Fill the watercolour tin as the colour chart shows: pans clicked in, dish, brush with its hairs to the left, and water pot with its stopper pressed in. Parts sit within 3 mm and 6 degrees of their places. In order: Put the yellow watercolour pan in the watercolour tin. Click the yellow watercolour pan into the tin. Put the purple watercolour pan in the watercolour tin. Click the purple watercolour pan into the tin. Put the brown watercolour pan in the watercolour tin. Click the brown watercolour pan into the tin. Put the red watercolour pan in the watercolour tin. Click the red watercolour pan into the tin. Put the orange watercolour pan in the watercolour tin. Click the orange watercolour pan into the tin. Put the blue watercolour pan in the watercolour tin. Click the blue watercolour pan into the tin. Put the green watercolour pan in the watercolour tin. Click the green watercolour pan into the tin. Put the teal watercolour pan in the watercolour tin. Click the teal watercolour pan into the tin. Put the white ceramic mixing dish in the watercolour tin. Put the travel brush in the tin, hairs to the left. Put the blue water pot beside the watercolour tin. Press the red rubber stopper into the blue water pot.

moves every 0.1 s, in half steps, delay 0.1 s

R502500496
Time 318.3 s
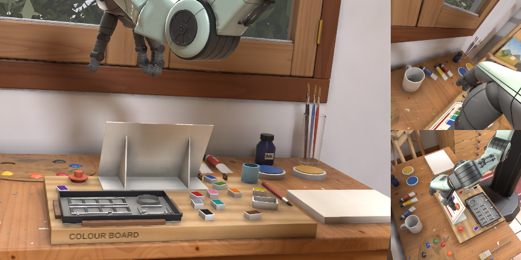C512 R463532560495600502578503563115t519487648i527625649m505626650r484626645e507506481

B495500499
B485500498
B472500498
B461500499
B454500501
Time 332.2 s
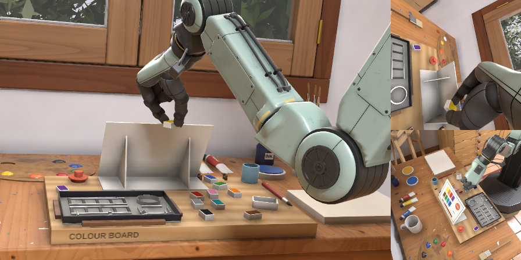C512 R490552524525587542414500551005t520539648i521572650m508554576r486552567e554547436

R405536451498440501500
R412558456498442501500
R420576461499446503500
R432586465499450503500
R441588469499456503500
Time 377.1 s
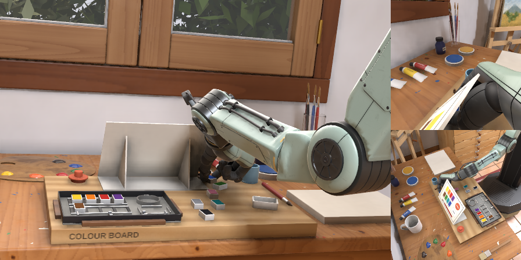C512 R518589562467581548583500556005t519537649i522570650m508552587r486549577e560546442

R500504500t500500501i499502500m500500503r500500503
R500502500t500499500i500502500
Ri500502500
R499500498t500498500i500502500
R501496497t500496500i499504500
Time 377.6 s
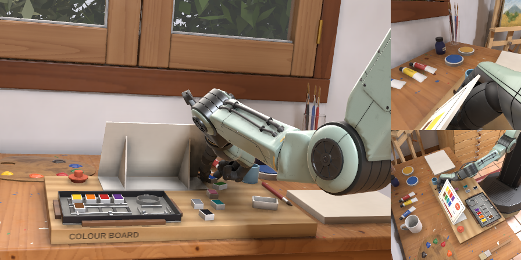C512 R518589563468581548583500555007t519537649i521574651m508552590r486549580e560546442

R504480491t500494500i499507500
R509466483t500493500i499508500
R514464476t500496500
R518470471t500499499i499502499
R511484480i500500499
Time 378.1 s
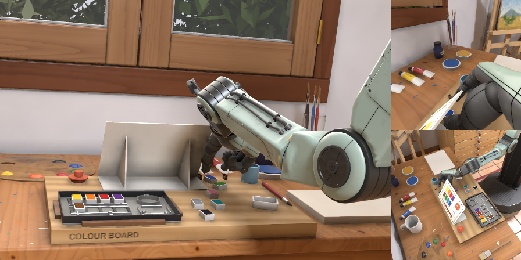C512 R522581558468581548583500555018t519530649i520582651m508552590r486549580e562549438

Rt500501500
hold
hold
hold
hold
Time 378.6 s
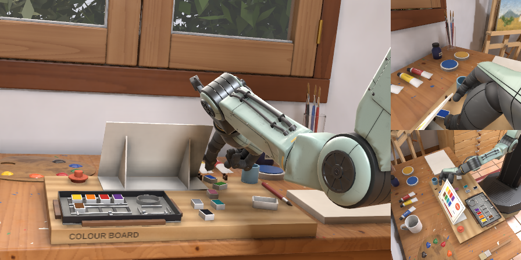C512 R522581557468581548583500555017t519530649i520581650m508552590r486549580e563549437

R501500497
R499498498
R499500498
hold
hold
hold
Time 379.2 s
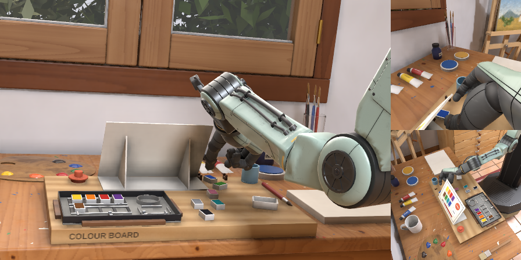C512 R522580557468581548583500555017t519530649i520581650m508552590r486549580e563549437

R493518508
R486534520
R484536521
R487530517t500502500
R492522509t500506500i500496500
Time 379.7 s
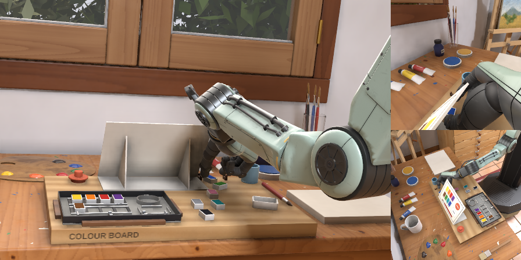C512 R519587561468581548583500555017t519531649i520581650m508552590r486549580e561547440

R496514505t500509500i500493501
R497508502i501490501
R498504501t500505500i501495500
R500504500t500505500i501495500
Rt501504498i501494498r500500499
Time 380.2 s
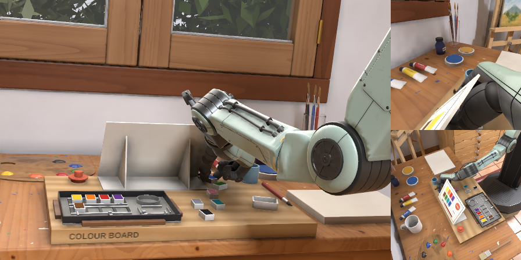C512 R518589563468581548583500555006t519538649i521574651m508552590r486549580e560546442

Rt501510497i501488497m500500497r500500497
Rt501514495i502485495m500499496r500500496
R499500498t501516495i502485495
R504482491m500500496r500500497
R509462479t501511497i502490497m500500496r500500497
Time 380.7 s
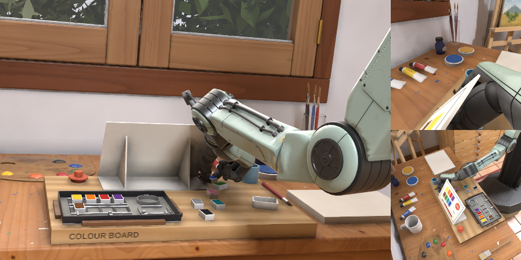C512 R519589562468581548583500555003t519539648i521571650m508551586r486549576e560546442

R515450454t501507498i501494498m500500496r500500497
R519452425t501509498i501492498m500500496r500501497
R507470404500504500500t501510497i501490497m500500496r500501497
R487490392500508500500t502512496i502489496m500500496r500501497
R458500395500512500500t502513496i502487495r500501497
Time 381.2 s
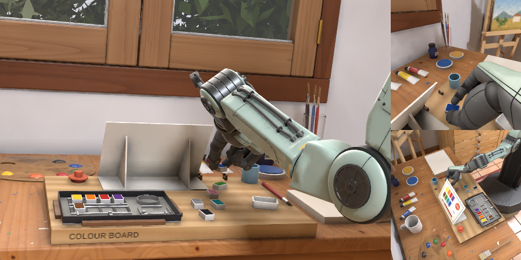C512 R522577544469581549584500554004t519539648i521572651m508552580r486550571e565552431

R434504404500516500500t502515496i502486495m500501498r500501497
R417506416499518498500i502485495m500501498
R407506422497520499500t502516496m500502498r500501498
R405506423498520501500r500501499
R406506425498518501500
